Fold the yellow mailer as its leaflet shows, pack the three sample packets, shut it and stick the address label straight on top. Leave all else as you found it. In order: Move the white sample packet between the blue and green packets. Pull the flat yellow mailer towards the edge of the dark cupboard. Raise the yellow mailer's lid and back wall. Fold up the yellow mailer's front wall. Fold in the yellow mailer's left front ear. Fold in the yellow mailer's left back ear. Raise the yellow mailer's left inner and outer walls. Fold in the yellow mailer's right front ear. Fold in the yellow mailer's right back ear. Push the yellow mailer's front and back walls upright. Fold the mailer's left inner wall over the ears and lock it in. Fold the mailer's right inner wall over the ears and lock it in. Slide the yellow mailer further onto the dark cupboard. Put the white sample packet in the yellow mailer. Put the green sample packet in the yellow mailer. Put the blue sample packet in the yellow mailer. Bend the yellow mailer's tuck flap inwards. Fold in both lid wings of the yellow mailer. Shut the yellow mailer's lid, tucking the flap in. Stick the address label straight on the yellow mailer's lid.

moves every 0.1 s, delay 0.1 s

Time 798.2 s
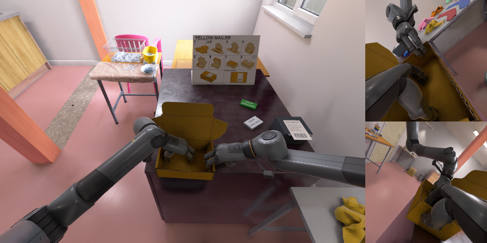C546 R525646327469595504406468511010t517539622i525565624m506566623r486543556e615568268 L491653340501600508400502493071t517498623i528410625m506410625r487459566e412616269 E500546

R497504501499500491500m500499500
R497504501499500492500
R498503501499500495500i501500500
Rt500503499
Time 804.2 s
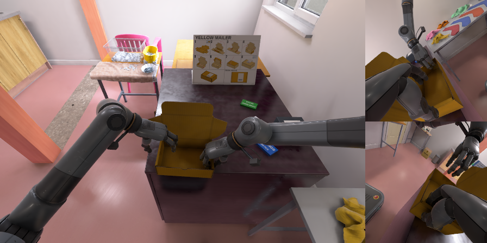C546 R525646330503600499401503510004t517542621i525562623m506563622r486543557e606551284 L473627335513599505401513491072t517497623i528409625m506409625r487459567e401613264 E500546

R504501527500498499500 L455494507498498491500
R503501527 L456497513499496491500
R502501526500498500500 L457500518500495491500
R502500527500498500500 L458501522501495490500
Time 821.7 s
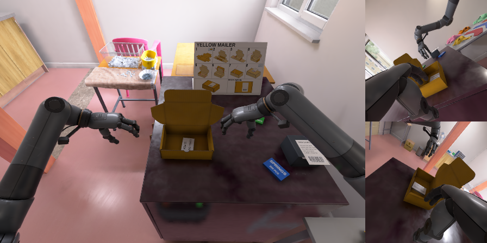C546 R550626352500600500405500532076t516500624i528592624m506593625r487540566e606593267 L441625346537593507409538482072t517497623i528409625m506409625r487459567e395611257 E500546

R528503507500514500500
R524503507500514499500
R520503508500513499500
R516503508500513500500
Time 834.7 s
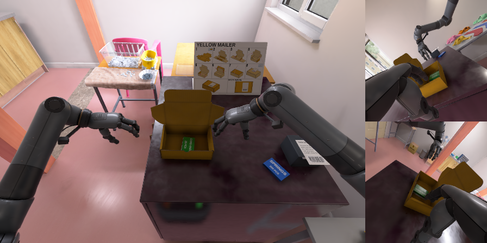C546 R545626350500600500403500525096t517487622i529602625m506607625r487540566e606592269 L441625346537593507409538482072t517497623i528409625m506409625r487459567e395611257 E500546

R539506485499514499500
R538508484499516500500
R536510483500517500500
R534510483500518500500
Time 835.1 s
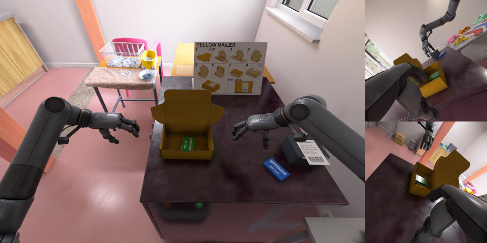C546 R562629343500600500411500546096t517487622i529602625m506607625r487540566e614589253 L441625346537593507409538482072t517497623i528409625m506409625r487459567e395611257 E500546

R532510483500518500500
R532511483500517499500
R532511483499517499500
R532511483499517500500
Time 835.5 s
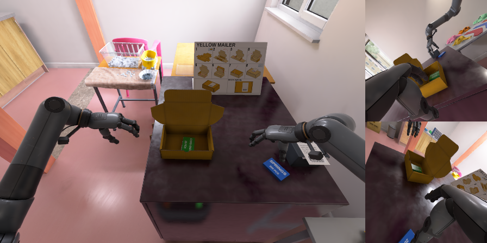C546 R576634335500600500427500568096t517487622i529602625m506607625r487540566e618586236 L441625346537593507409538482072t517497623i528409625m506409625r487459567e395611257 E500546

R532511483500517500500
R532511482500518499500
R525508486500514499500
R512503494
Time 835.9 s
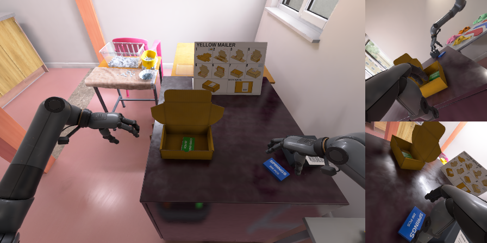C546 R590638328500600500448500585096t517487622i529602625m506607625r487540566e617584221 L441625346537593507409538482072t517497623i528409625m506409625r487459567e394611257 E500546

hold
hold
hold
hold
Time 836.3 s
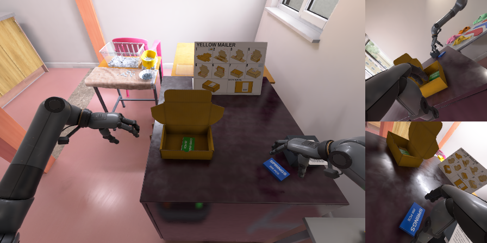C546 R592639327500600500450500586096t517487622i529602625m506607625r487540566e617584218 L441625346537593507409538482072t517497623i528409625m506409625r487459567e395611256 E500546

R498514501
R496526502
R497526502
R499522501
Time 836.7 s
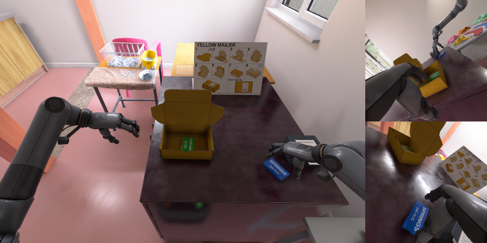C546 R591646328500600500450500586096t517487622i529602625m506607625r487540566e616586220 L441625346537593507409538482072t517497623i528409625m506409625r487459567e395611257 E500546

R499520500
R500517499
R500510499
hold
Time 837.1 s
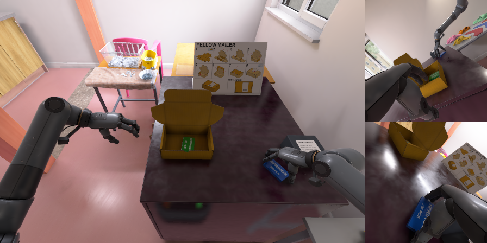C546 R591654328500600500450500586096t517487622i529602625m506607625r487540566e615590221 L441625346537593507409538482072t517497623i528409625m506409625r487459567e395611257 E500546

hold
Rt500503501i500499500m500498500
Rt500505502i500497500m500495500
Ri500497500
R500500500t499504501i500500499m500495500
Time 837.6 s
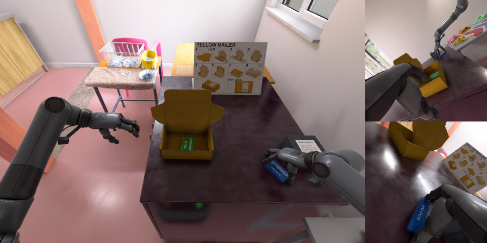C546 R591654328500600501450500586096t517489623i528598626m506605625r487540566e614590220 L441625346537593507409538482072t517497623i528409625m506409625r487459567e395611257 E500546

Rt499503501i501506499m500495500
Rt500502500i501507498m500495500
Rm500495500
Rt500499500m500495500
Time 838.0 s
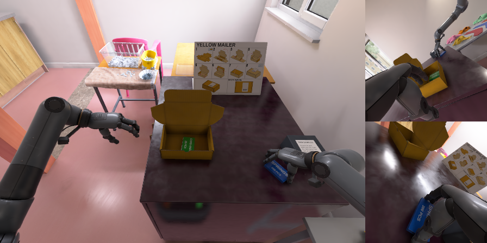C546 R591654328500600500450500586090t517492623i528599626m506599624r487540566e614590221 L441625346537593507409538482072t517497623i528409625m506409625r487459567e395611257 E500546

Rm500495500
Rm500495500
Rt500502500i500502499m500499500
Rt500507502i500499500m500498500r500501499
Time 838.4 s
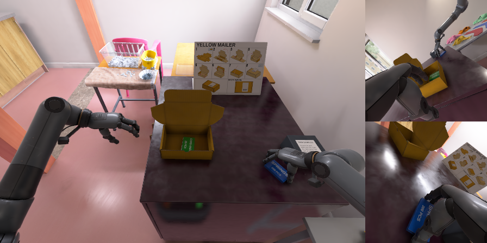C546 R591654328500600500450500586090t517491623i528600626m506595624r487540566e615590220 L441625346537593507409538482072t517497623i528409625m506409625r487459567e395611257 E500546

Rt500511502i500498500m500496500r500500497
Rt500510502
Ri501500500m500494500r500500497
Rr500500497
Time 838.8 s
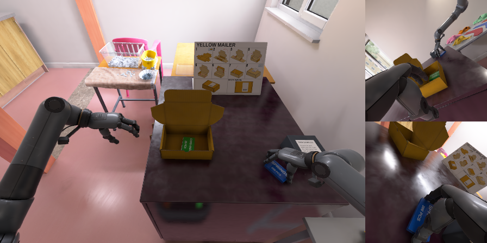C546 R591654328500600500450500586085t517494624i528596626m506595624r487540564e615590221 L441625346537593507409538482072t517497623i528409625m506409625r487459567e395611257 E500546

Rt500509502i500499500r500500497
Rm500494500r500500497
hold
Rr500501497
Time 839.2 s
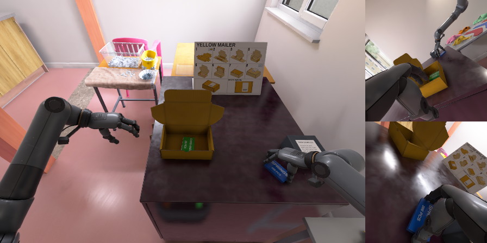C546 R591654328500600500450500586084t516494624i528596626m506594624r487540560e614590221 L441625346537593507409538482072t517497623i528409625m506409625r487459567e395611257 E500546

hold
R500498500
R499488501t501510502r500501499
R497477502500498500500
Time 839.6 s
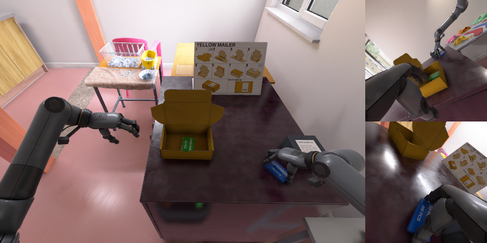C546 R591654328500600500450500586084t516494624i528595627m506594624r487541557e615590221 L441625346537593507409538482072t517497623i528409625m506409625r487459567e395611257 E500546

R489475505500493500500
R480478510500489500500
R473481515500486500500
R470483517499483500500
